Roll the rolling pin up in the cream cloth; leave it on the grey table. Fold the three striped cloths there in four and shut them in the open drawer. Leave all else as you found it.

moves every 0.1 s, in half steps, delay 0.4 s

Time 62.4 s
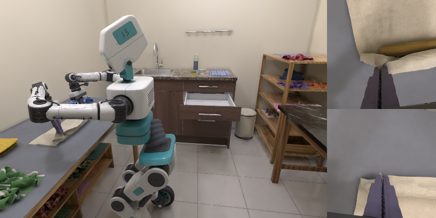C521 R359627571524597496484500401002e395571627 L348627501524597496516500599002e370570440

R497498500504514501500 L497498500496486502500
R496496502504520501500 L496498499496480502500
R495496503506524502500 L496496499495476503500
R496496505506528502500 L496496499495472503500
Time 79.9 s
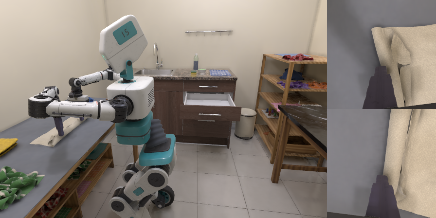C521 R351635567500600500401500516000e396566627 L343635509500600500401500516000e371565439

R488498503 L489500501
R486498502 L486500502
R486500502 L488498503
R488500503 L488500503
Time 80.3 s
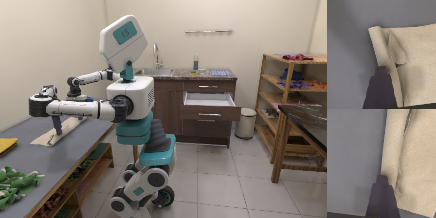C521 R349635567500600500401500516000e395566626 L341634510500600500401500516000e371565441

R488500503 L488500503
R489500501 L488500503
R493500499 L492500501
hold
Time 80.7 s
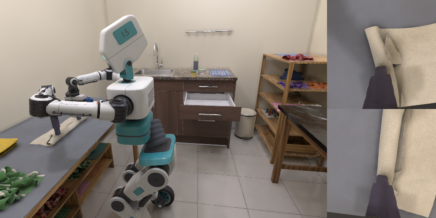C521 R346634567500600500401500516000e394566625 L338634510500600500401500516000e370566442

hold
hold
R499502502 L500502500
R499504502 L500504500
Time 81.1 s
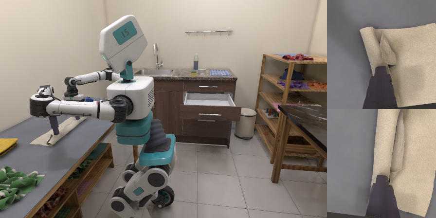C521 R344634568500600500401500516000e394566624 L336634511500600500401500516000e370566444

R497504500 L497504500
R494502501 L493502499
R489502501 L489502501
R485502503 L485502503
R482504504 L482502504
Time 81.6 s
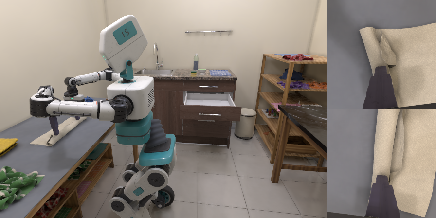C521 R344635568500600500401500516000e394567624 L336635511500600500401500516000e370566444

R482504504 L483502502
R485504503 L485502503
R485506503 L485502503
R485506503 L485502503
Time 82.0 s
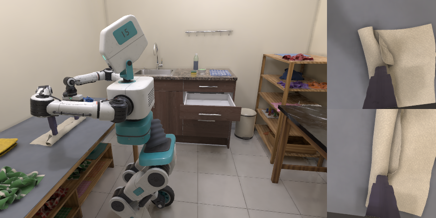C521 R342634568500600500401500516000e393567623 L334635511500600500401500516000e369566445

R485506503 L486500502e501494506
R488506503 L486500502
R492500501 L490500503
R494500501
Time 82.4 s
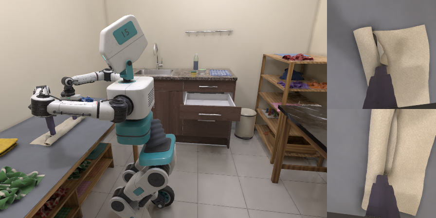C521 R338634569500600500401500516000e392567621 L330635512500600500401500516000e369567447

hold
hold
hold
hold
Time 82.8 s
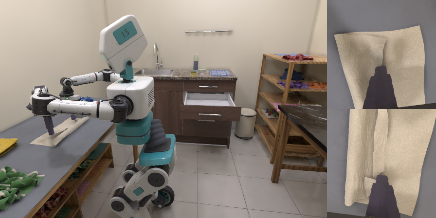C521 R336635569500600500401500516000e391568620 L327635512500600500401500516000e368567449

hold
R504502498 L503502500
R509504495 L507504501
R512508492 L514508501
R515510491 L517510501
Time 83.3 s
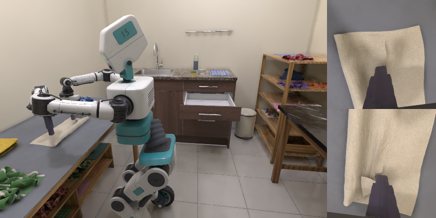C521 R335635569500600500401500516000e391568620 L327635512500600500401500516000e368567449

R515512491 L517512501
R515510491 L519512502
R515510491 L519510502
R515510491 L517508501
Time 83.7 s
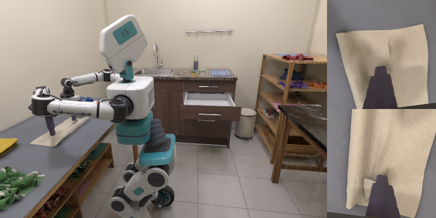C521 R337636568500600500401500516000e391568620 L329636512500600500401500516000e368567448

R513508493 L513508500
R511506496 L510508500
R511504496 L513504500
R514502496 L514502498
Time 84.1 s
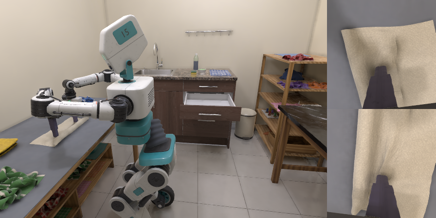C521 R341639566500600500401500516000e391569621 L333639513500600500401500516000e369568447

R512498497 L512496497
R511492499 L511492499
R511490499 L511490499
R511488499 L511490499
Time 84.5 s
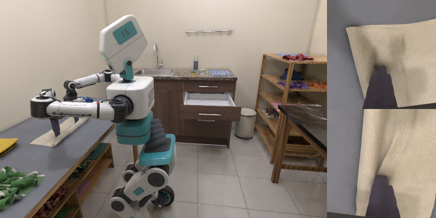C521 R343640565500600500401500516000e392569622 L336640513500600500401500516000e369568445

R511490499 L511490499
R511490499 L511492499
R511492499 L512492497
R511492499 L512492497
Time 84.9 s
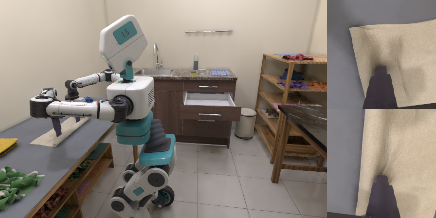C521 R345639565500600500401500516000e393569623 L338638512500600500401500516000e369567444

R512492497 L512492497
R512494497 L514494498
R512496497 L514494498
R512496497 L514496498
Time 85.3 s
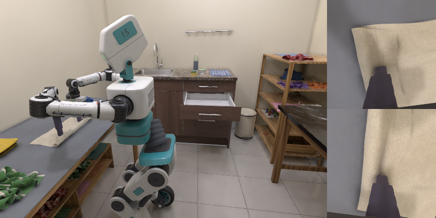C521 R348636564500600500401500516000e393567624 L341636512500600500401500516000e370566443

R514496498 L514496498e504490495
R515496497e506488505 L512496497
R514496498e505490504 L512498497
R514498498 L514500498
